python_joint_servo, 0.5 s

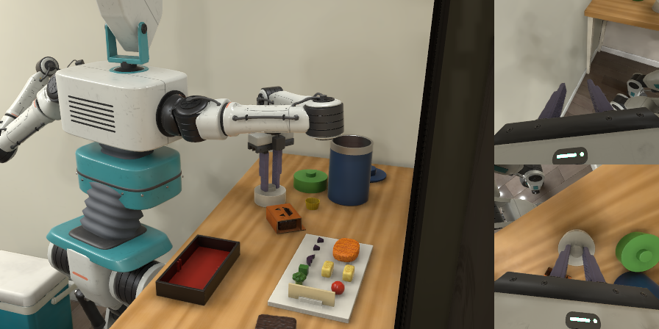R joints 112 75 -113 136 -88 84 -11, 313 -286 51, 0 0 -100, 94 -34 0, 30. L joints -30 43 68 133 -80 99 -29, 301 380 134, 51 -43 -74, -64 -77 0, 52. Torso joints 335. Base. Camera -935 -1092 707, 76 54 -37, 58 -82 0
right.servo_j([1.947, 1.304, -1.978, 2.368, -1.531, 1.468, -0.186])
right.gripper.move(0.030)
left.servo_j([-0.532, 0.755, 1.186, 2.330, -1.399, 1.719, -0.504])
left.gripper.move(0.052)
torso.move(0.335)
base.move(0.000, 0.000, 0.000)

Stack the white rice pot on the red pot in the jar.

right.servo_j([1.985, 1.306, -1.936, 2.365, -1.469, 1.517, -0.190])
right.gripper.move(0.000)
